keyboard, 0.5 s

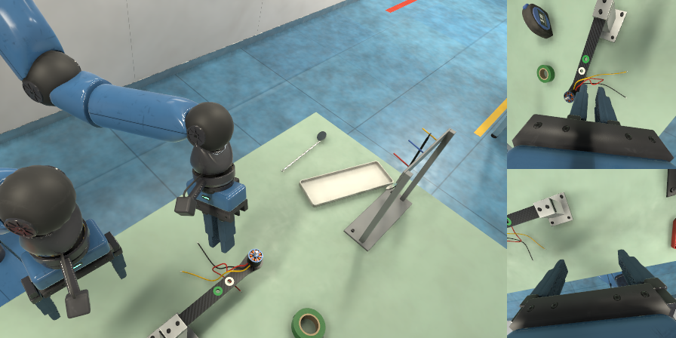R -171 584 242, 5 100 -1, -77 4 -64, 94. L 30 608 354, 18 92 -34, -77 35 53, 18. Camera 726, 11 75 66, 99 -14 0

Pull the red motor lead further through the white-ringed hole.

L> a11 f13 w7 i2 e16 l13
